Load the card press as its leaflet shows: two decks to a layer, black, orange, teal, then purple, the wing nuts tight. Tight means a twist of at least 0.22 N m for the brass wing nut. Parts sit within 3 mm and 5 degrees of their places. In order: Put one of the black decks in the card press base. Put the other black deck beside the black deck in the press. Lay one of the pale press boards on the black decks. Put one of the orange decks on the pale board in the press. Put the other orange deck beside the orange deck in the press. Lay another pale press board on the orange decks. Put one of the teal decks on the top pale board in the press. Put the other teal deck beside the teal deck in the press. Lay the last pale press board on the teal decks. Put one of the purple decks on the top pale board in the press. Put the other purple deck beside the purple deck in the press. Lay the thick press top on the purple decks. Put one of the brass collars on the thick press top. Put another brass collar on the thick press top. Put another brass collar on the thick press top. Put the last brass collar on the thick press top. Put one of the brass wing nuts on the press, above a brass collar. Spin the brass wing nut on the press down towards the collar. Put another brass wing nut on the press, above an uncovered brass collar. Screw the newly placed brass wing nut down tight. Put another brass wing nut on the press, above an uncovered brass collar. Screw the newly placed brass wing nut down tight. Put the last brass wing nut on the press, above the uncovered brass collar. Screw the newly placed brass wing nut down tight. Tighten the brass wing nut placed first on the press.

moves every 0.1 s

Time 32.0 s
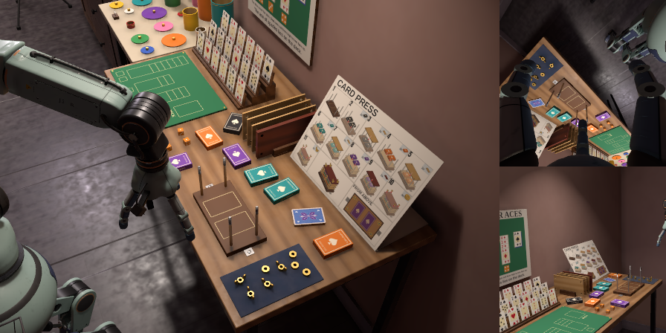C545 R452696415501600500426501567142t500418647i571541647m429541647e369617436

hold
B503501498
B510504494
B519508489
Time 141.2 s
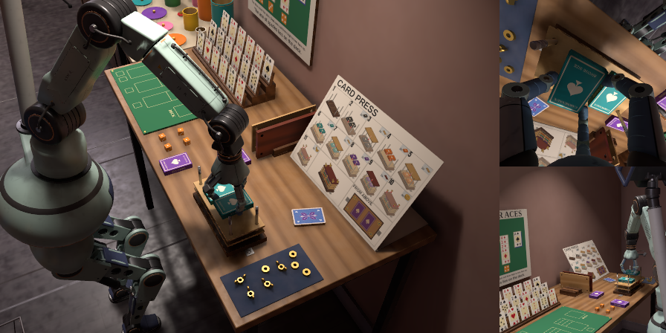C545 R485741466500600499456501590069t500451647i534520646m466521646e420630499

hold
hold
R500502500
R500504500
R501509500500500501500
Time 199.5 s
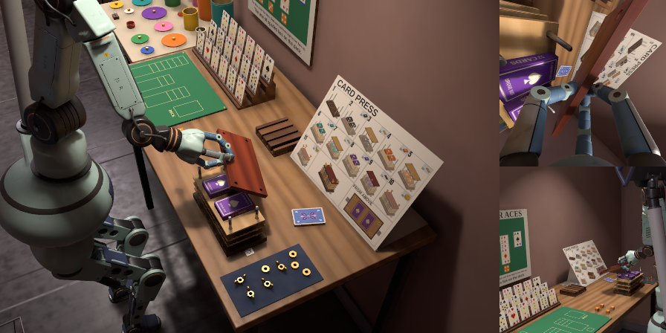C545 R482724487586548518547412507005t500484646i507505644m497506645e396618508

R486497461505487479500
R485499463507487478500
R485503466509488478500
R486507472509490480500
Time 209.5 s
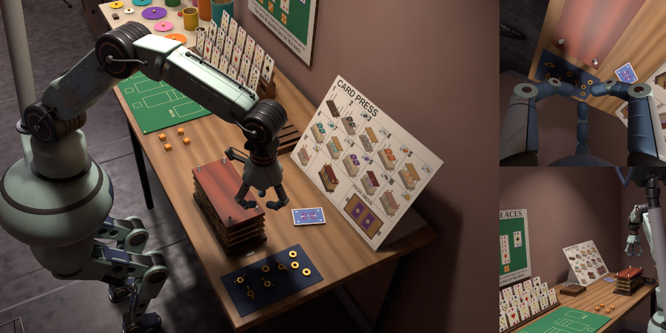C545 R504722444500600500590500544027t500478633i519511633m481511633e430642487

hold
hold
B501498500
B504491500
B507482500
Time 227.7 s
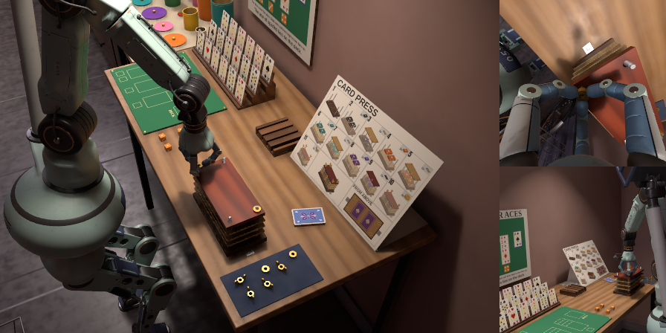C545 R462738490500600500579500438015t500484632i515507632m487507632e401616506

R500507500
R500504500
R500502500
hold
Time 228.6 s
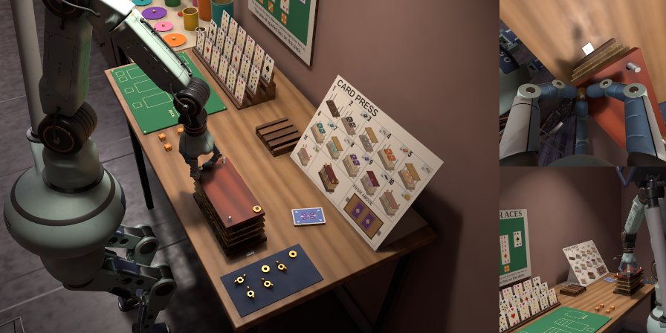C545 R462740490500600500579500438017t500483632i515507632m487507633e402616506

Rt500496500i504502500m497502500
Rt500496500i504502500m496502500
Rm496503500
Ri501502500
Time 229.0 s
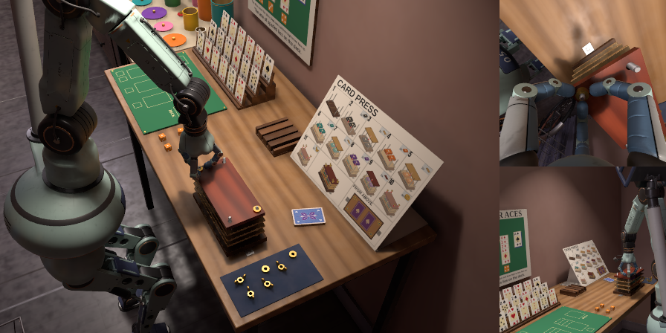C545 R462740490500600500579500438026t500478632i519509632m482510632e402616506

hold
R500497500m499501500
R500490500i500501500
R502483497500502500500
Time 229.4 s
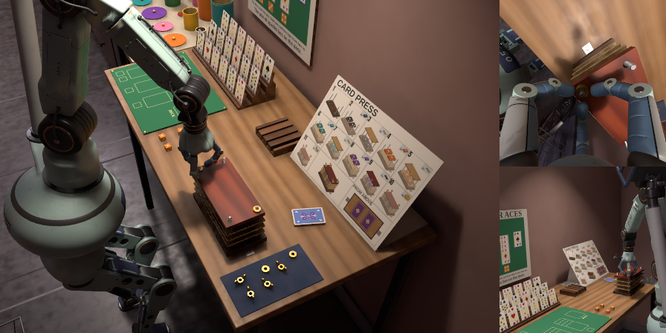C545 R463737490500600500579500438027t500478632i519510632m481511632e401616506

R505478491500506500500
R512480481500511500500
R519487469500517501500
R526494461500522501500
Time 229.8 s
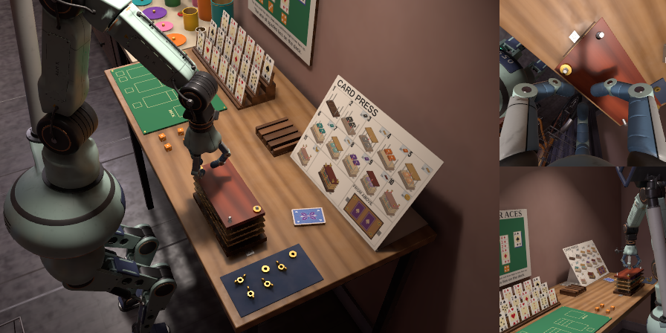C545 R469730480500600500564501423028t500478632i519511632m481511632e401616505

R530498458500524500500
R531500456499525500500
R531502456499525500500
R531506457499525500500
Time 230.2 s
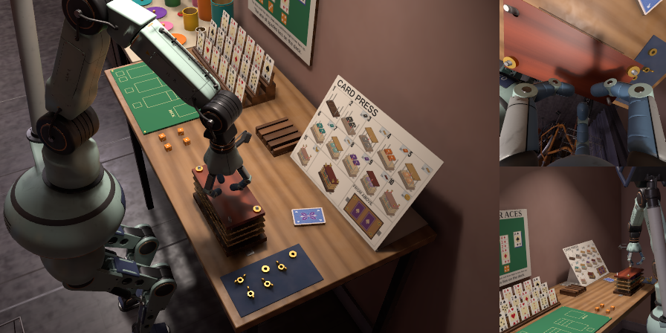C545 R483730461500600501531501405028t500478632i519511632m481511632e416621497

R532510456499525500500
R531512457499525499500
R530513457499525499500
R529514458499525500500
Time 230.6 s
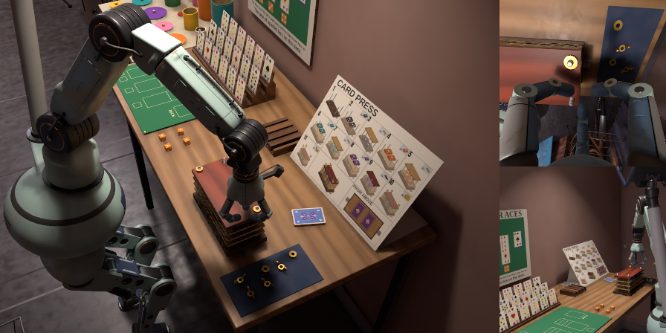C545 R496735442499600501494501400028t500478632i519511632m481511632e430630485

R529515458499525500500
R526521464499523499500
R519531474499519499500
R511538485499513499500
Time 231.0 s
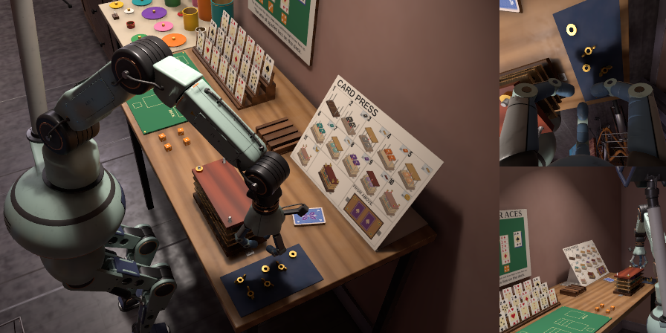C545 R506746429499600501463501407028t500478632i519511632m481511632e441643474

R505543494499507499500
R502538499
R500526501499501500500
R500514501
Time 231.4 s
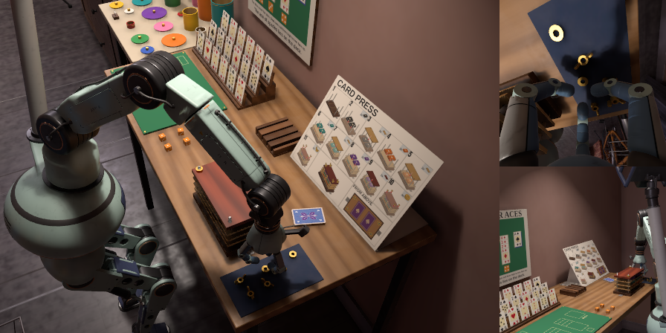C545 R506760428499600500459500409028t500478632i519511632m481511632e447650470

R500506500
R500501500
hold
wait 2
R501503500
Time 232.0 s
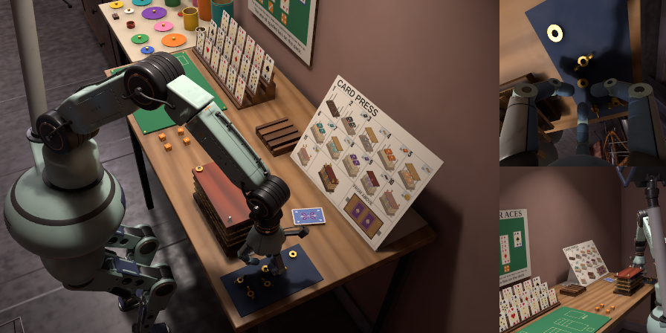C545 R506760428500600500459500409028t500478632i519511632m481511632e447651470

R501506501
R501511501
R501515501
R502516500
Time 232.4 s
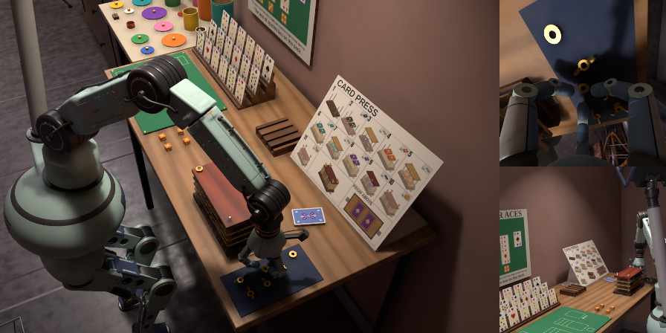C545 R507765428500600500459500409028t500478632i519511632m481511632e449653470

R501513500
R500509500
R500506500
hold
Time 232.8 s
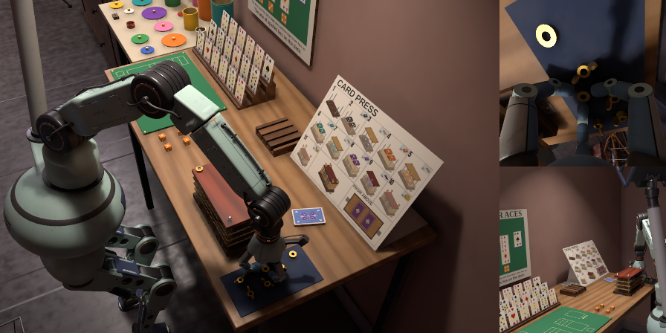C545 R507769428500600500459500409028t500478632i519511632m481511632e450655469

hold
hold
Rt500505500i496498500m504498500
hold
Rt500504500i496498500m504498500
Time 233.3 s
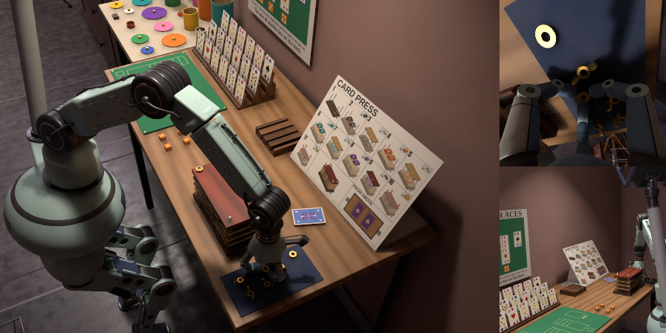C545 R507769428500600500459500409020t500482632i516509632m484509633e450655469

Rt500504500i496498500m504497500
Ri496498500m504497500
Rt500499500i500499500m501500500
Rt500500499i497498498m503499498
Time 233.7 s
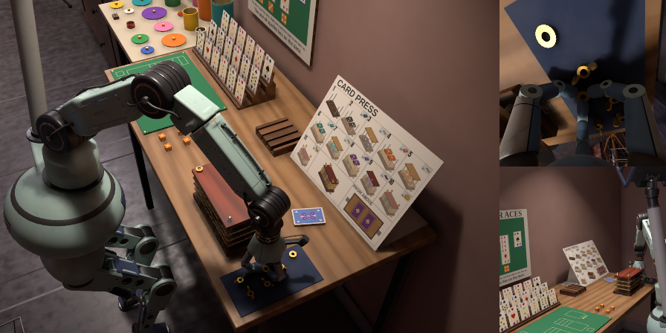C545 R507769428500600500459500409017t500483633i514508633m486508633e450655469

Rt500502498i495497496m505498496
R500499500i495498497
R500497500t500503498m504497497
R500494500t500503499
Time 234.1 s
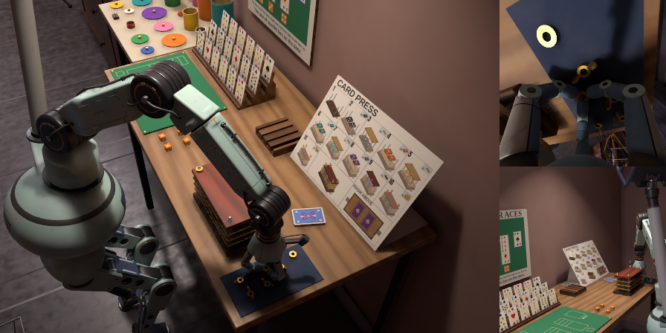C545 R507768428500600500459500409015t500484632i514507632m486507632e450655469

R500491500m504498498
R500488500
R499486500
R497478503
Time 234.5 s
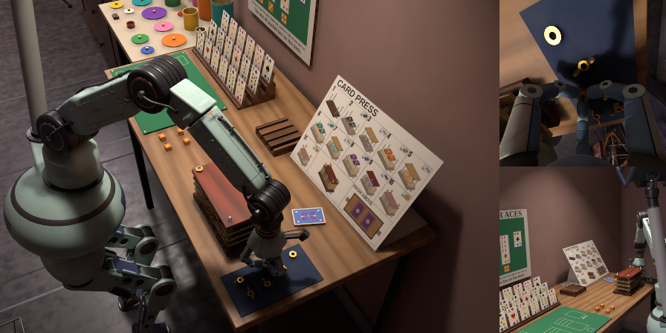C545 R507763428500600500459500409015t500484632i513508632m486508632e448652470

R492467506
R485460511
R477458517
R472458522
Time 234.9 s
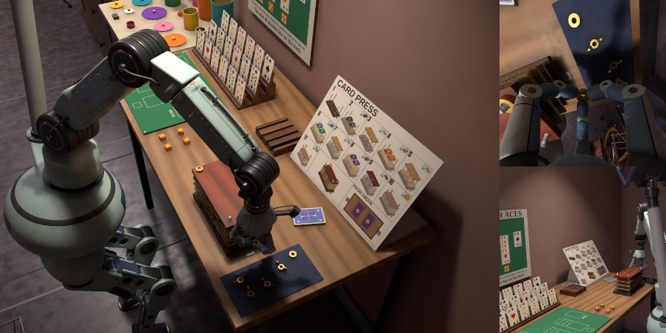C545 R499746434500600499459500409015t500484632i513508632m486508632e440640476

R469460524
R469465524
R471472522
R478481517
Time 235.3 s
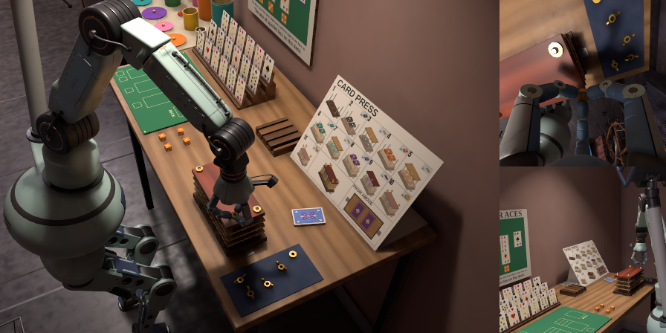C545 R487732444501600499459500409015t500484632i513508632m486508632e425627486

R487491510
R494498505
hold
hold
hold
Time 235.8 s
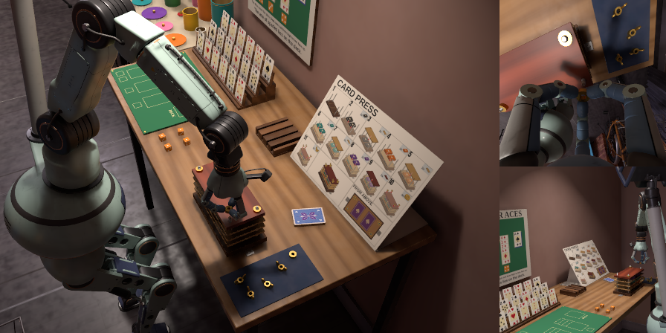C545 R484730446500600500459500409015t500484632i513508632m486508632e422625489

hold
hold
R500503500501500499500
R500507499502500498500
R501511499504500498500
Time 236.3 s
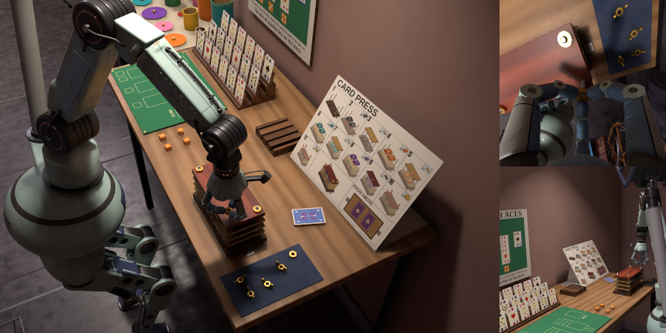C545 R484732446502600502459502409015t500484632i513508632m486508632e422625488

R501514499505500497500
R501512500
R500510500
R500509500
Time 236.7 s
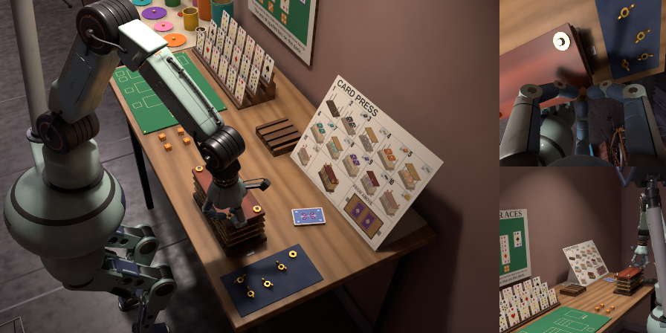C545 R484737446504600506459507409015t500484632i513508632m486508632e424627486

R500508500
R500506500
R500504500
hold
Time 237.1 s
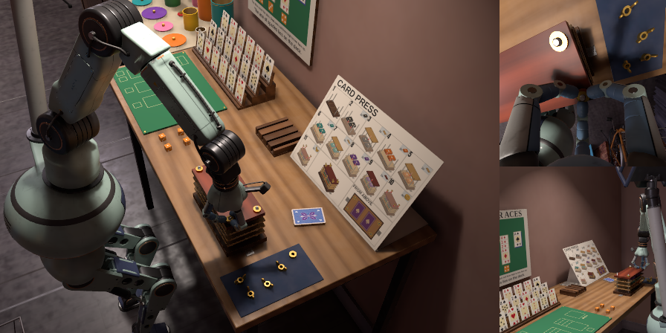C545 R485740446504600505459506409015t500484632i513508632m486508632e426627485

R500501500
hold
hold
Ri497498498m503499499
Rt500501500i499499500m501500500
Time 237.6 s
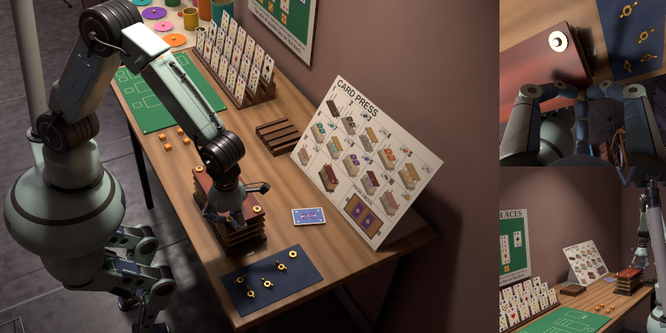C545 R485740446504600505459506409015t500484632i514507632m486508632e426627485

Rt500499500i501501500m499500500
Rt500497500i503502500m497501500
Rt500495500i504503500m496502500
hold
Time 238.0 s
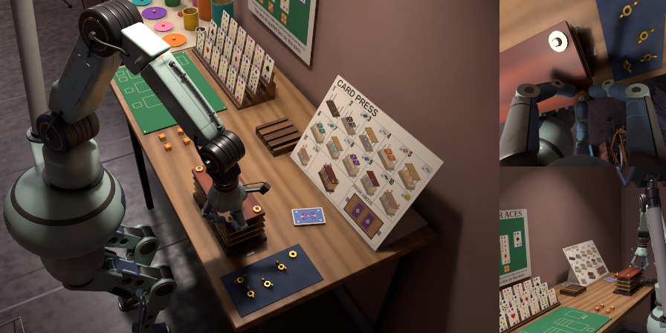C545 R485740446504600505459506409023t500480633i517510632m483509633e426627485

Rt500497500m498502500
Ri502501500m499501500
R500499500m499501500
R500494500
R500489500
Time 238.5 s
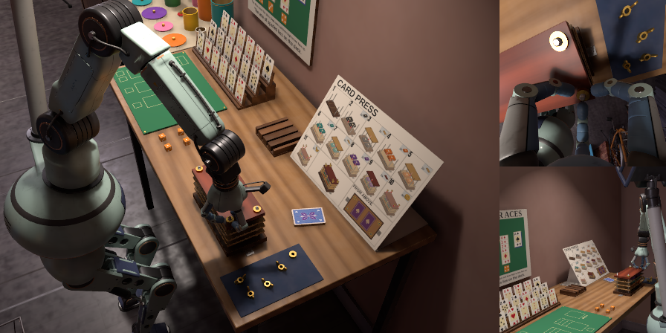C545 R485739446504600505459506409028t500478632i519511633m481511633e425627485

R504483499
R510480498500501500500
R519489495500503501500
R529500493499506501500
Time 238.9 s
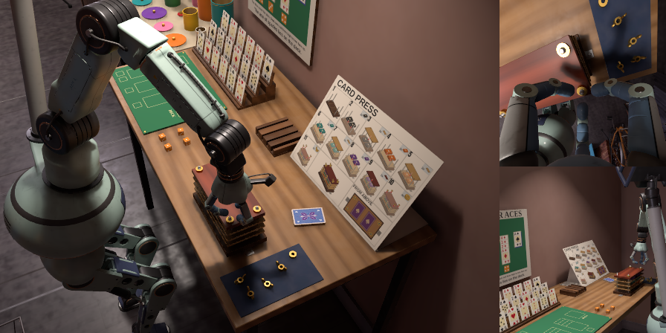C545 R489732444504600505457506410028t500478632i519511633m481511633e425627485

R537514492499509501500
R541523492498511501500
R541529493498511501500
R540530494498512501500
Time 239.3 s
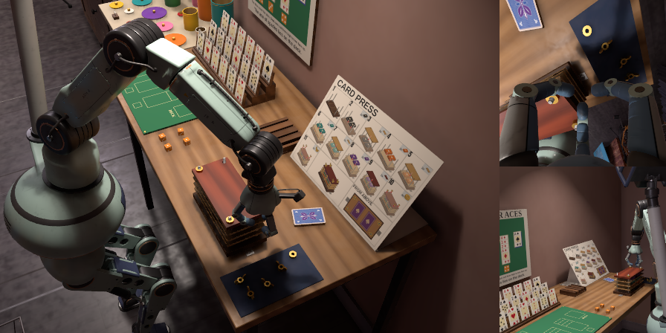C545 R506741441502600503444503417028t500478632i519511633m481511633e439638480

R539531495498512501500
R538531496498510501500
R532530497498507500500
R524528497499505500500
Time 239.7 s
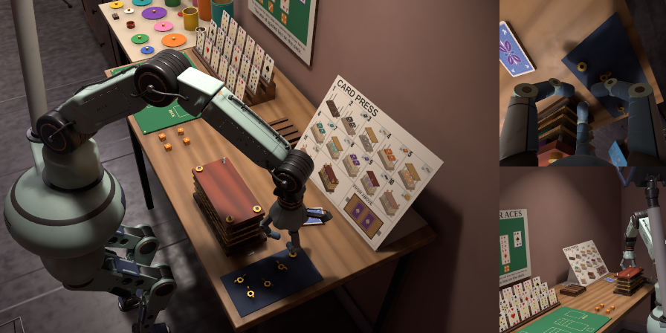C545 R522754439499600500433500426028t500478632i519511633m481511633e452654476

R514521498500503499500
R506514499
R502506500
hold
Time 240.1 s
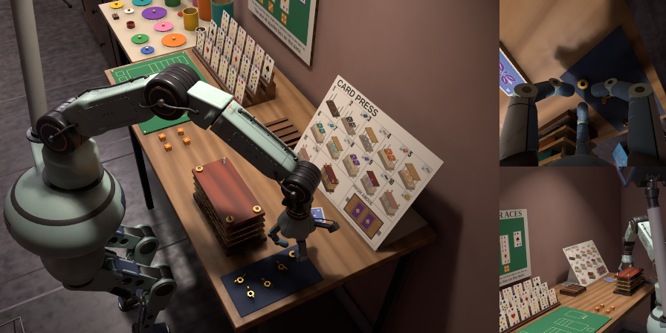C545 R526760439500600500431500428028t500478633i519511633m481511633e455661474

hold
hold
hold
R500503500
R500507500
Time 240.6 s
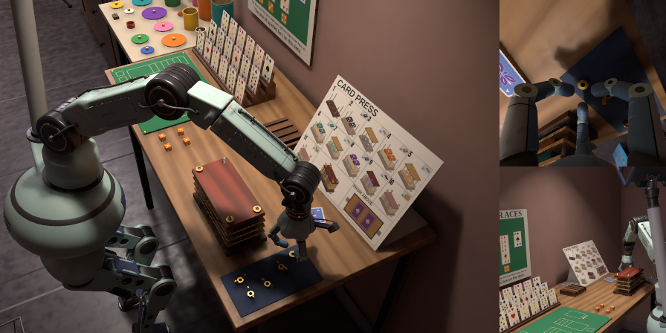C545 R525761439500600500431500428028t500478633i519511633m481511633e455661474

R500512500
R501515500
R501515500
R500513500
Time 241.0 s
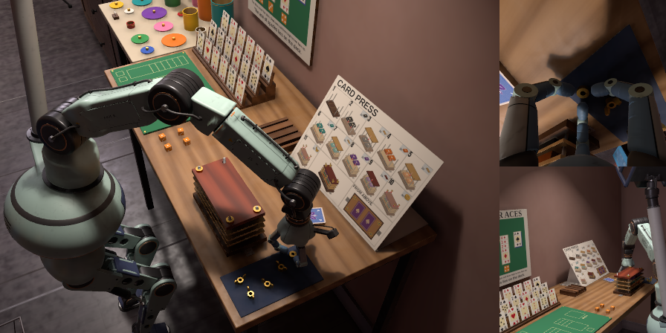C545 R526767439500600500431500428028t500478632i519511633m481511633e457664474

R500509500
R500505500
R500502500
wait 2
Rt500505500i496498500m504498500
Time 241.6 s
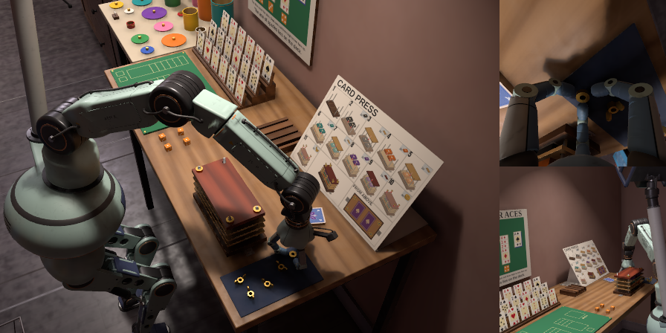C545 R526769439500600500431500428028t500478633i519511632m481511633e458665473

hold
Rt500505500i496498500m504498500
Rt500504500i496497500m504497500
Rt500503500i496497500m504497500
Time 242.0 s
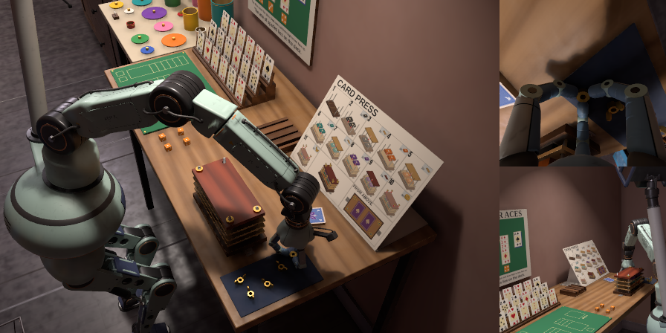C545 R526769439500600500431500428017t500484633i515509633m485509633e458665473

Rt500499500i499500500m501500500
Rt500501498i497499497m503498497
Rt500503497i496498496m505498496
R500499500i496498497m504498497
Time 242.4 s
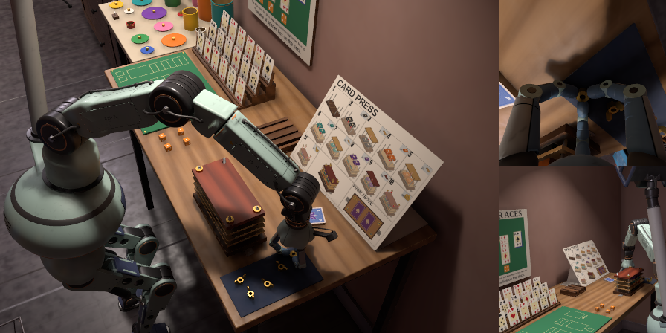C545 R526769439500600500431500428016t500484632i514508632m486508632e458665473

R500497500m504498498
R500494500t500503499m504497498
R500491500i497498499
R500488500
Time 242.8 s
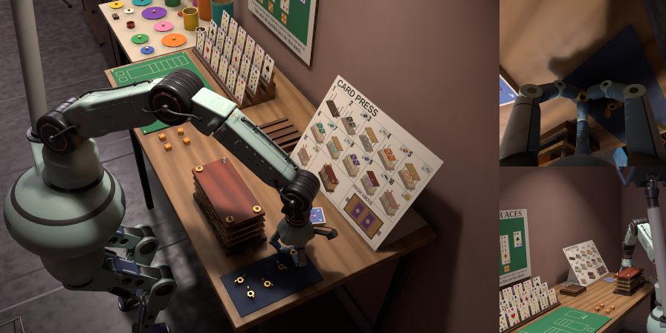C545 R526767439500600500431500428015t500484632i514508632m487508632e457663474

R500485500
R500478501
R499465502
R496457506
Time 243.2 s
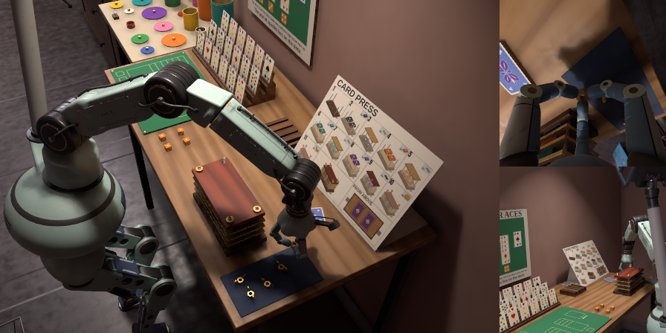C545 R526757440500600500431500428015t500484632i514508632m487508632e454658475

R491457515
R486462525500500501500
R480467534i496497498
R475474540
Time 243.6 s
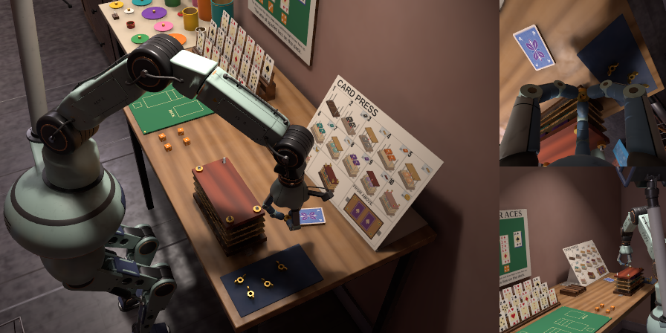C545 R520740449500600500431500428015t500484632i514508632m487508632e446644483

R471481542
R468487542
R466491543
R465494543
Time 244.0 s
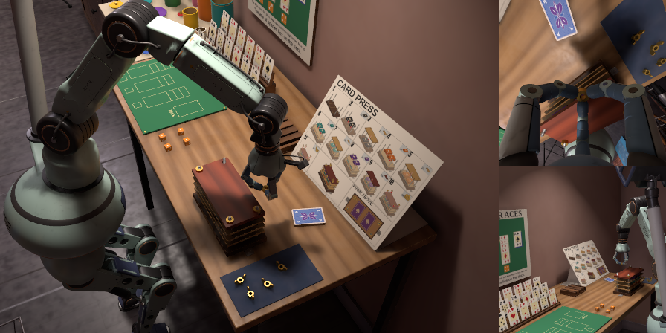C545 R506733468501600500431500428015t500484632i514508632m487508632e433631494

R465494543
R464494543
R465493543
R467494541
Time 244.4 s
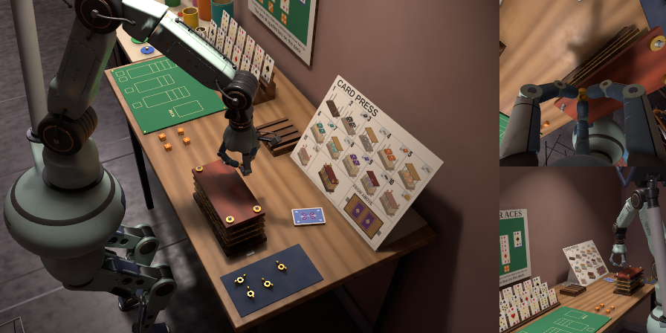C545 R490731486501600500431500428015t500484632i514508632m487508632e418622503

R471497536
R479500527
R487502517
R494503508
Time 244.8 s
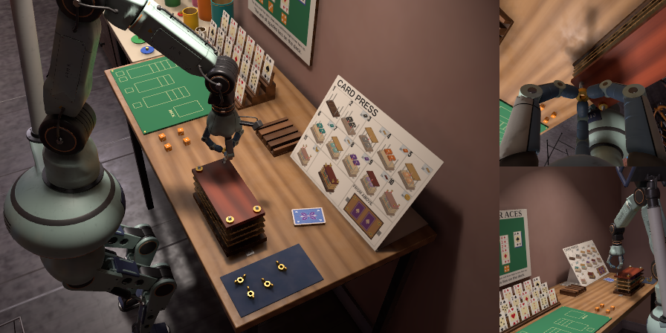C545 R480730498500600500431500428015t500484632i514508632m487508632e409618506

hold
hold
hold
hold
Ri496497497m503497498
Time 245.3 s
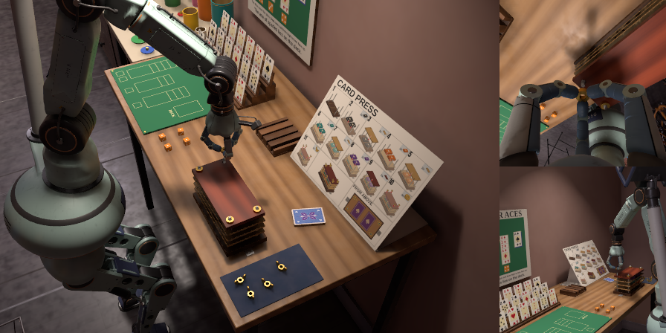C545 R480731499500600500431500428015t500484632i514508632m487508632e409618506

hold
hold
R500503500500500499500
R499506500
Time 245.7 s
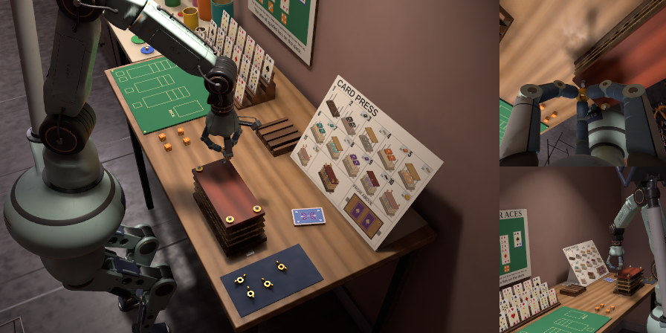C545 R480731499500600500431500428015t500484632i514507632m486507632e409618506

R499510500500500498500
R499513500500500497500
R499513500
R500510500
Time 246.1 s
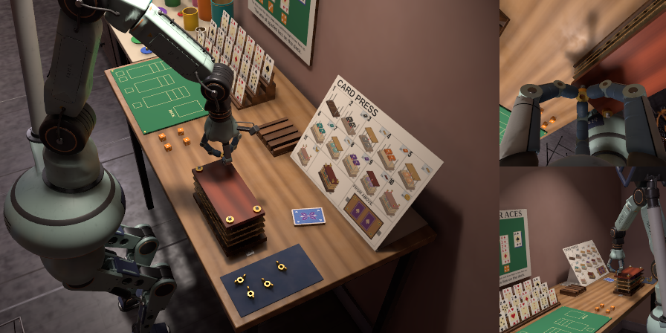C545 R479736499503600500431502428015t500484632i514507632m486507632e410619506

R500508500
R500508500
R500507500
R500505500500500499500
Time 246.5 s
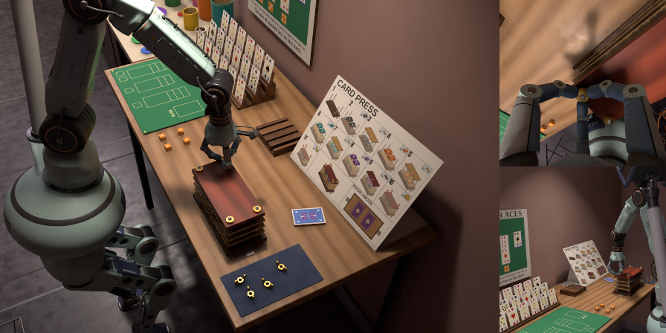C545 R479740499503600500431502428015t500484632i514507632m486507632e412620506

hold
hold
hold
hold
Rt500502499i498499499m502499499
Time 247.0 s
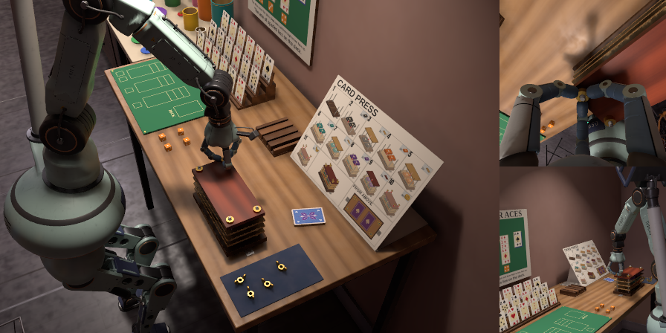C545 R479740499504600500431503428015t500484632i514507632m486507632e412620506

Rt500501500i499500500m501500500
Rt500498500i502501500m498501500
Rt500495500i504502500m496502500
Rt500494500i505503500m495503500
